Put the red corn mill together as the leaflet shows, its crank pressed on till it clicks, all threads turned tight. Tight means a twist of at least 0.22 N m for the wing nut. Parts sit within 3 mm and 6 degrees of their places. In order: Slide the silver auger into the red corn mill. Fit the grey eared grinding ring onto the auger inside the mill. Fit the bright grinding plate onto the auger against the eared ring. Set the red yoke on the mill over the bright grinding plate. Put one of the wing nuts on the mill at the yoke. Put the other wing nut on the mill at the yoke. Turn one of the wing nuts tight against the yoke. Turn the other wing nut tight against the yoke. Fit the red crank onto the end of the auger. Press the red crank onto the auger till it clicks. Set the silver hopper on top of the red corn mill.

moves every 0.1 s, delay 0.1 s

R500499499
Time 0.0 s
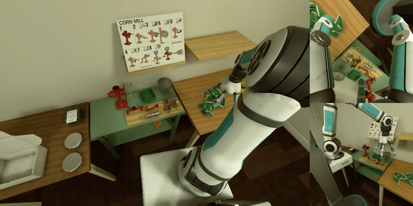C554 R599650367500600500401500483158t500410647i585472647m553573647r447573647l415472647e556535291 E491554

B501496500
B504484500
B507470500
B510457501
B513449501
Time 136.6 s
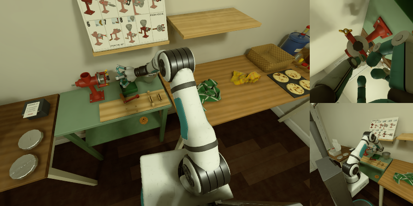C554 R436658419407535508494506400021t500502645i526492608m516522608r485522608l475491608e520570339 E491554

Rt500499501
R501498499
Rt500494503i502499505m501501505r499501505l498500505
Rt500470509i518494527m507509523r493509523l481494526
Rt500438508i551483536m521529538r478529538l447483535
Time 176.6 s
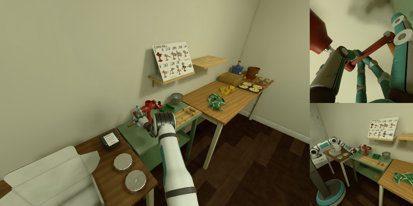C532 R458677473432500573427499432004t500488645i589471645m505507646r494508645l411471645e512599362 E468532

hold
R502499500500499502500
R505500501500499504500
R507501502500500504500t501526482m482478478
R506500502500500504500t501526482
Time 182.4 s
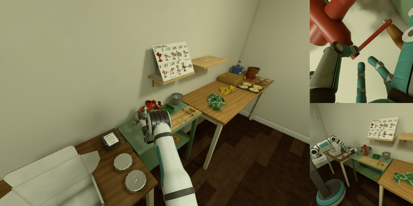C532 R468674472465492593407491465030t500476647i613464629m514519647r486518646l388463629e505594359 E468532

R494495498498518500500
R494496499498518500500
R494496499498518500500
R494496499497518500500
R495494499497518501500
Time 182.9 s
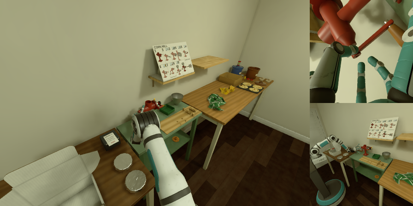C532 R466673471498497600400491498030t500476647i613464629m514519647r486518646l388463629e492593354 E468532

R495494500497518501500
R495494501496517500500
R494494501496517500500
R495494502496517500500
R495495503496515499500
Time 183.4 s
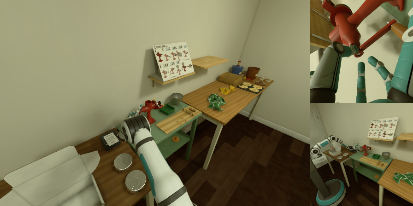C532 R463670472530503595405491531030t500476647i613464629m514519647r486518646l388463629e482596350 E468532

R495495503497513499500
R496495502497512500500
R497496502498510500500
R497496502499508500500
R498497502499506500500
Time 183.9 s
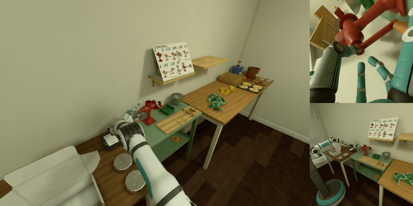C532 R461668473553508585415495553030t500476647i613464629m514519647r486518646l388463629e477607350 E468532

hold
hold
hold
hold
hold
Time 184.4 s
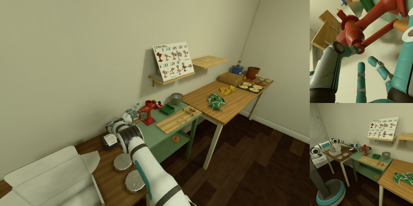C532 R460668473557509582418496558030t500476647i613464629m514519647r486518646l388463629e476611350 E468532

R503500500
hold
hold
hold
R505501502506496499500
R509503504511493498500
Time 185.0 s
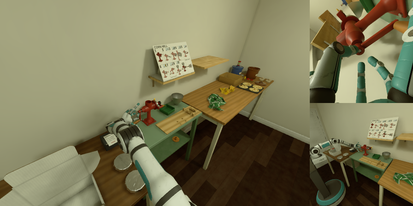C532 R460668474557509582418496557030t500476647i613464629m514519647r486518646l388463629e476611350 E468532

R510503506509494498500
R509500506
R509498506502499500500
R508497506
R505498503500500500500
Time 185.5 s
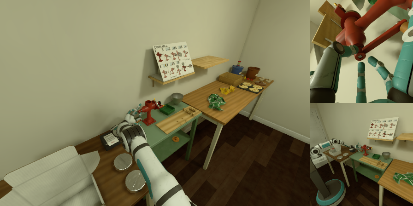C532 R464669477550497586414491550030t500476647i613464629m514519647r486518646l388463629e479612353 E468532

hold
hold
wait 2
Rt500503500m498497500r502498500
Rt500505500m497496500r502497500
Rt500505500m497496500r502497500
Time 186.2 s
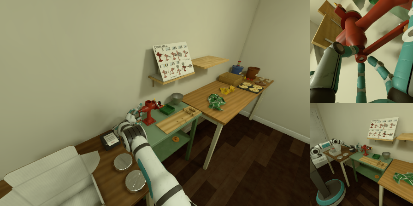C532 R465669478550497586414491550028t500478647i613464629m513518647r487518646l388463629e479612353 E468532

Rt500501500m497496500r502497500
Rt500499499m499499499r503496500
Rt500513493i497500502m493491494r506492495l502501502
Rt500526485i495501505m487483487r511484488l505502505
Rt500533477i494502505m483476481r516478481l506502505
